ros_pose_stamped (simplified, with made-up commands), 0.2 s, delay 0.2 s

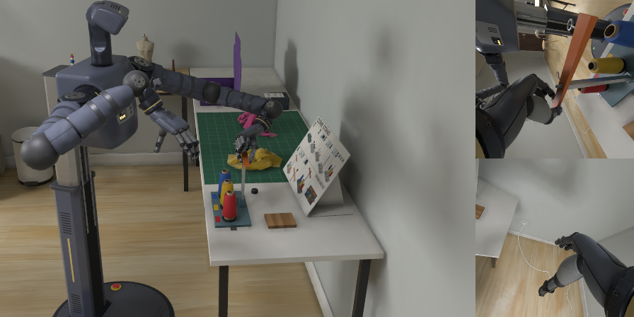R 439 -321 1248, 0 0 -100, 100 0 0, 96, tips 15 -12 123, 21 106 124, 4 106 125, -13 107 122, -28 104 102. L 532 146 1029, 20 -64 -74, 96 30 0, 6, tips 15 -34 123, 15 -64 125, 7 -45 63, -10 -43 56, -22 -42 51. Base. Camera 972 -1667 1903, -23 88 -42, 96 26 2
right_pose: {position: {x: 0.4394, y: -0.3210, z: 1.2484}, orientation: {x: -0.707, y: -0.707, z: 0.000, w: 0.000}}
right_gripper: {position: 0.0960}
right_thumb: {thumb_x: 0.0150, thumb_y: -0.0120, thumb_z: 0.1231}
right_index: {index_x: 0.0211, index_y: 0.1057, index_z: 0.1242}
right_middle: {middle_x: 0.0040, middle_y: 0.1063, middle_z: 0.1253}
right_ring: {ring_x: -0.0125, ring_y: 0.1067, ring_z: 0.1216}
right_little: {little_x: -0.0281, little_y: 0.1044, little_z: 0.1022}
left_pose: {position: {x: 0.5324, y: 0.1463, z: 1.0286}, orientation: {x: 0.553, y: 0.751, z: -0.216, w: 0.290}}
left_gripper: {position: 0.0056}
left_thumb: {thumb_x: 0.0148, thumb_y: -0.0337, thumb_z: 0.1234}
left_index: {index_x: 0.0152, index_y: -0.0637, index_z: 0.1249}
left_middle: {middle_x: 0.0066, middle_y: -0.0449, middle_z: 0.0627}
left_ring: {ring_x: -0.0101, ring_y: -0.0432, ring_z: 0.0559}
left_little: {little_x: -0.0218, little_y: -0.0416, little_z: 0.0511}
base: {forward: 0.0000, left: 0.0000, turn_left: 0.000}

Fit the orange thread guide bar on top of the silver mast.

left_pose: {position: {x: 0.5327, y: 0.1461, z: 1.0340}, orientation: {x: 0.553, y: 0.751, z: -0.215, w: 0.290}}
left_gripper: {position: 0.0112}
left_thumb: {thumb_x: 0.0149, thumb_y: -0.0295, thumb_z: 0.1231}
left_index: {index_x: 0.0150, index_y: -0.0679, index_z: 0.1248}
left_ring: {ring_x: -0.0102, ring_y: -0.0434, ring_z: 0.0557}
left_little: {little_x: -0.0211, little_y: -0.0407, little_z: 0.0518}
base: {forward: 0.0001, left: 0.0000, turn_left: 0.000}
